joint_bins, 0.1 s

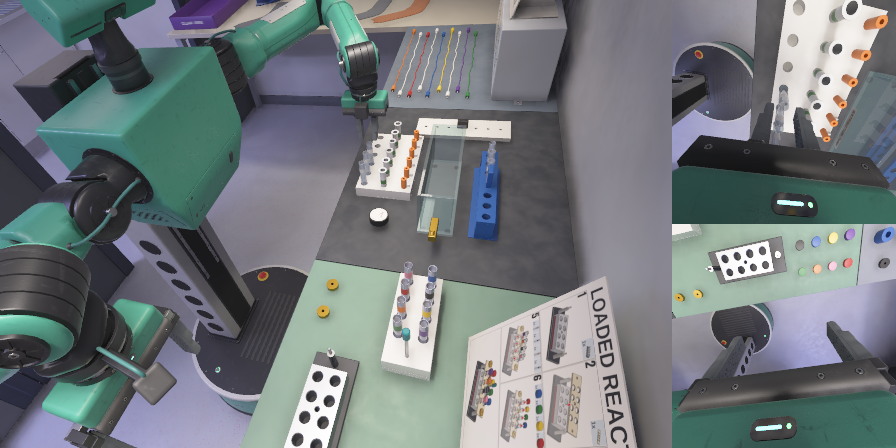R joints 10 96 18 119 -71 112 -147, 381 -479 321, 0 0 -100, 0 -100 0, 110. L joints 96 68 -97 131 -89 87 -27, 428 291 131, 1 0 -100, 100 -1 1, 27. Torso joints 630. Base. Camera 680 -546 748, -30 61 -74, 95 28 -15

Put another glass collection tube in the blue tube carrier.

128 128 128 128 128 128 128 255 125 128 127 128 124 126 128 63 128 128 128 128
